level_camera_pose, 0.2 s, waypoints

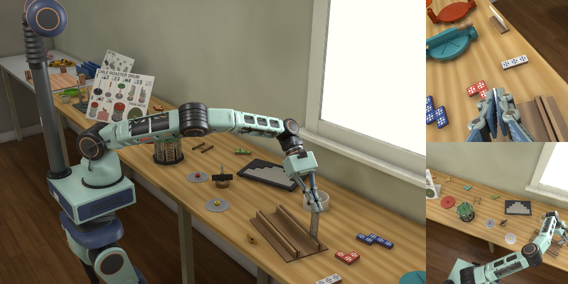R 319 798 1216, 28 71 -65, -92 0 -40, 2. Base. Camera 1809, -1 42 91, 100 2 0
R580700554528571435408500460002 B500500500

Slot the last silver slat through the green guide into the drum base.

R580694554528571435408500460000
